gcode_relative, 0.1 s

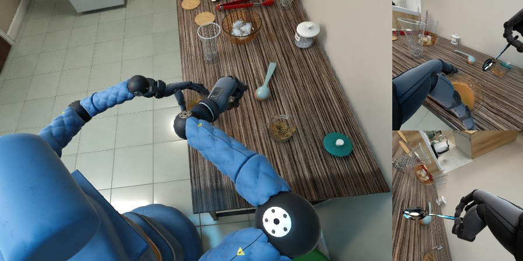R 687 -67 178, 61 -34 -71, 79 31 53, 0, tips 18 35 107, 24 52 108, 6 44 65, -13 42 58. L 640 82 49, 1 -77 -64, -100 0 -1, 96, tips 18 29 112, 29 -106 124, 6 -105 125, -17 -101 121. Camera 345 -272 741, 27 37 -89, 64 -76 -13

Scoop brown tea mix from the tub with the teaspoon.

T1 G91 G1 X9.1 Y-21.7 Z2.6 A-1.3 B2.6 C-2.2 S0.0
T2 G91 G1 X0.0 Y-0.1 Z0.0
